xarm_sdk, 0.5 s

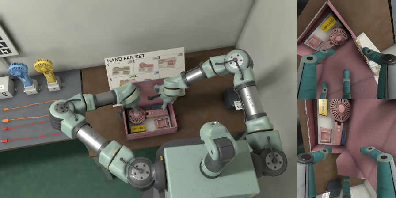R 484 68 1011, 29 6 -95, 92 -29 27, 82, tips 0 -49 147, 41 24 147, -43 25 147. L 473 236 1012, 30 -3 -95, 10 99 0, 75, tips 0 51 147, 37 -22 146, -37 -21 146. Base. Camera -180 218 2299, 46 -5 -89, -10 -99 0
right.set_servo_cartesian([484.2, 67.8, 1011.5, 164.5, -8.3, 75.0])
right.set_gripper_position(488)
right.move_thumb(0.0, -49.0, 146.6)
right.move_index(41.0, 23.6, 147.1)
right.move_middle(-43.2, 25.2, 147.1)
left.set_servo_cartesian([472.9, 235.5, 1011.7, 179.8, 17.4, 174.0])
left.set_gripper_position(447)
left.move_thumb(0.0, 50.6, 146.6)
left.move_index(37.3, -21.6, 146.2)
left.move_middle(-36.7, -21.2, 146.1)
base.move(0.0, 0.0, 0.0)

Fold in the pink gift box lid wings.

right.set_servo_cartesian([483.5, 75.6, 1011.0, 165.1, -8.4, 74.5])
right.set_gripper_position(475)
right.move_thumb(0.0, -48.2, 146.5)
right.move_index(44.1, 26.9, 146.1)
right.move_middle(-37.8, 18.9, 146.3)
left.set_servo_cartesian([472.4, 228.5, 1011.6, 180.0, 16.9, 174.3])
left.set_gripper_position(487)
left.move_thumb(0.0, 46.9, 146.6)
left.move_index(42.7, -24.6, 146.4)
left.move_middle(-42.4, -24.3, 146.3)
base.move(-0.1, 0.2, 0.0)
